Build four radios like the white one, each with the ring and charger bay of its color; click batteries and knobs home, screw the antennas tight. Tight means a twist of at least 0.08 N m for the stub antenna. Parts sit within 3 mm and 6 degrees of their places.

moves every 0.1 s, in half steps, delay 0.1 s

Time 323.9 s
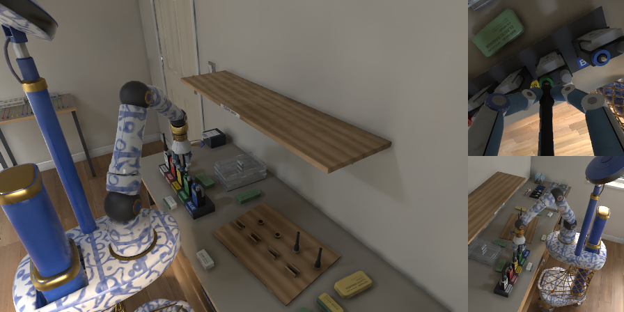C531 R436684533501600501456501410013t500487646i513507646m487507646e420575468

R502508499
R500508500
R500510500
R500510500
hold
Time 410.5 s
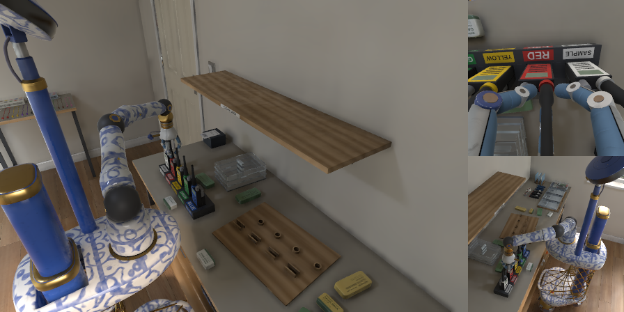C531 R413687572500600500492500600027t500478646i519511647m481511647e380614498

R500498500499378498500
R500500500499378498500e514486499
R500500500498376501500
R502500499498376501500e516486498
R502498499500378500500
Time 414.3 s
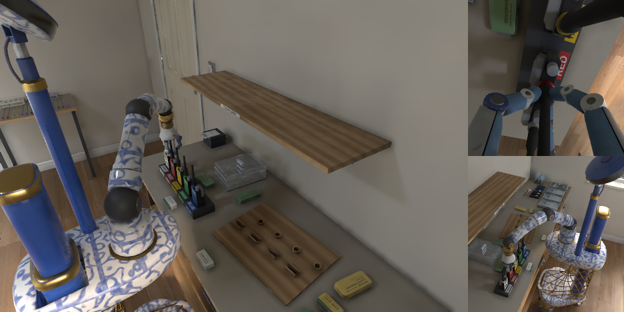C531 R413687572500600500402500481013t500485647i512507646m488508647e410599495

R499500498500618500500
R500500500500620500500
R500500500500620500500
R502500499500618500500
R502500499500618500500e471506502
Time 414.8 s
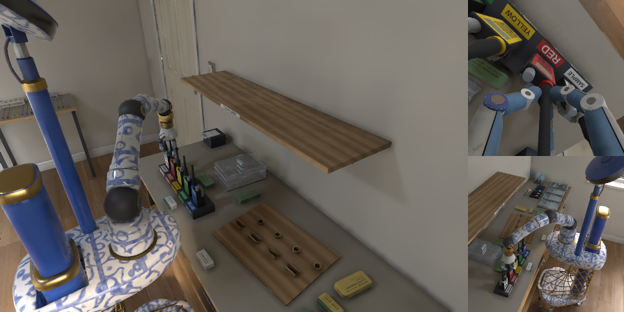C531 R413687572500600500437500578013t500485647i512507646m488508647e404600495

R500500500500620500500
R500500500500620500500
R500500500502620499500
R502500499502620499500
R500500500500618500500e473514501
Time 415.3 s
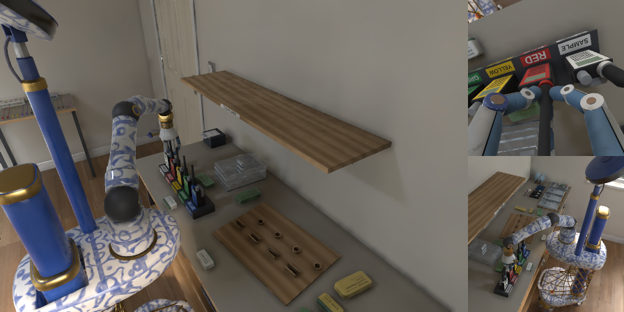C531 R413687572500600500539500592013t500485647i512507646m488508647e397602496

R500500500501618502500t500511494i486494492
R500500500502620499500
R500500497502620499500
R500500500500620500500
R500500500501618502500i486495493
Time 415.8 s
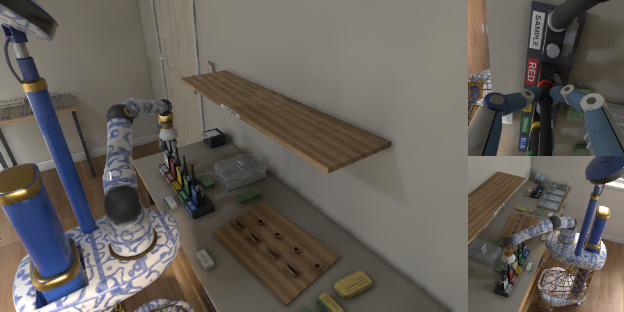C531 R413687572500600500600500509013t500485646i512507646m488508647e391605497

R500500500502618499500e476516501
R499500498502620499500
R500500500500614500500
R500500500500588500500
R500500500500562500500
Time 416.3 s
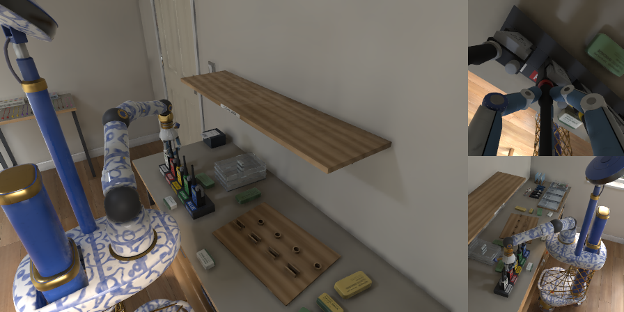C531 R413687572500600500558500419013t500485646i512507646m488508647e386609497

R500500500502550499500t501508497i491498496m510492494
R500500500502550499500t501508497i490499496
R502500499500550500500t501509496i487498494m511490493e488510501
R502500499500546500500t501510495i484498493m511488492
R500500500500534500500t501508496i487500495m508488494
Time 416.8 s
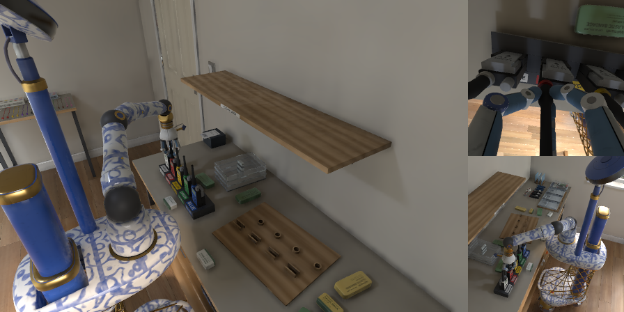C531 R413687572500600500515500401014t500485646i513506646m490511646e384611498

R499500498500522500500t501509496i487499495m507487494
R500500500500516500500t501510496i486498494m508486494
R500500500500516500500t501511495i484498493m509485493
R500500500500516500500t501512494m509484492
R500500500500516500500t501512495
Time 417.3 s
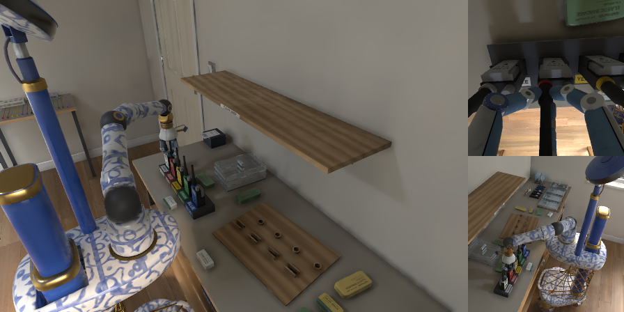C531 R412687572500600500496500400013t500485646i513506646m491511646e383612498

R500500500500498500500t501512495m509483492
Rt501512495i483498493
Rt502512494m508482492
Rt502512494
Rt502512494
Rt501510495i488496494m508485493
R500500500500502500500t501504498i494499498m504494498
R500500500500504500500t500499500i500501500m499500500
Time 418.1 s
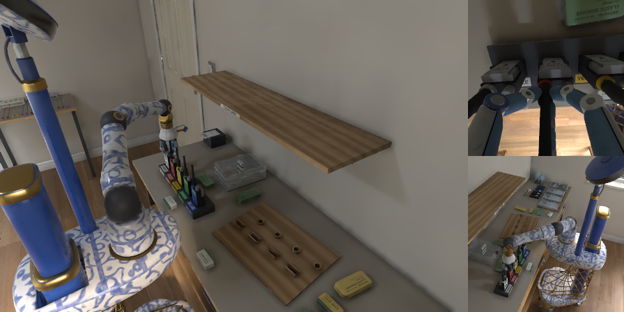C531 R412687572500600500496500400013t500485647i513506647m490510647e383611498

R500500500500502500500t500499500i501501500m499501500
R500500500t500499500i501501500m498501500
R500484500500498500500t500498500i502501500m498500500
R500464500t500496500i504503500m495501500
R500436500t500490499i509506499m490503499
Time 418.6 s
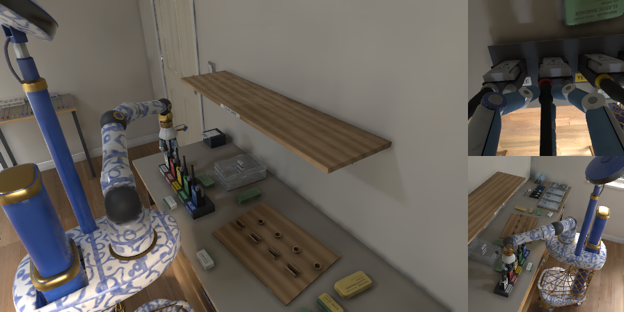C531 R412685573500600500495500400019t500482647i515508647m488512647e383611498

R502416499t500488500i511507500m487504500
R499406498t500491500i509506500m489503500
R499410498500498500500i505503500
R495432496500488500500
R489454493498474501500
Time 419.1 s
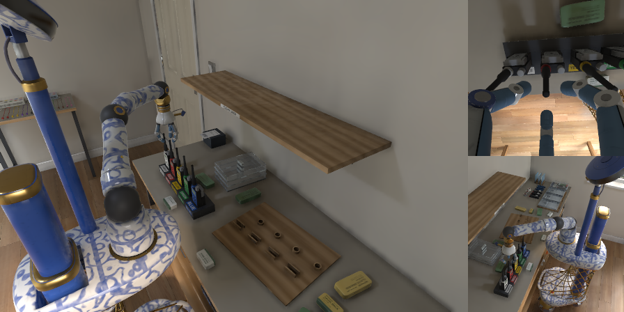C531 R412664572501600501497501400044t500470647i526515647m475516647e387604495

R480472488498458501500
R474478482500444500500e484480482
R470482480500436500500
R468484482500434500500
R476488486497446500500
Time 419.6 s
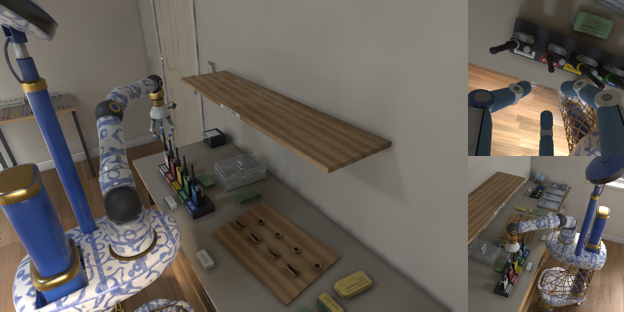C531 R406657568500600501541500409045t500470647i526515647m474516647e385599490

R483492488497462500500
R491496495500480500500
hold
hold
hold
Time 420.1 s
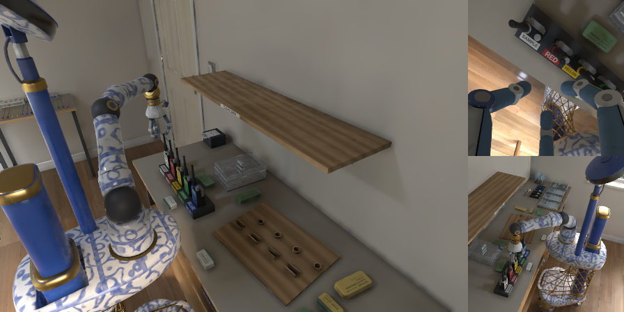C531 R403656566500600500562500421045t500470647i526515647m474516647e384596487

hold
hold
hold
hold
hold
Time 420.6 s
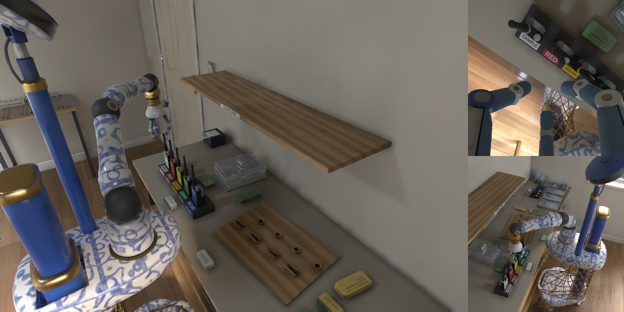C531 R403656567500600500561500421045t500470647i526515647m474516647e384596487

hold
hold
hold
hold
hold
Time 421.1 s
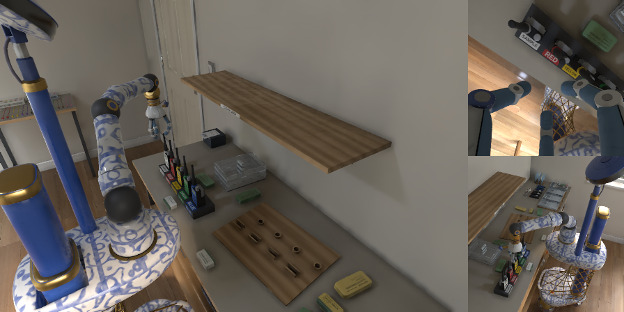C531 R403656566500600500561500421045t500470647i526515647m474516647e384596487

done
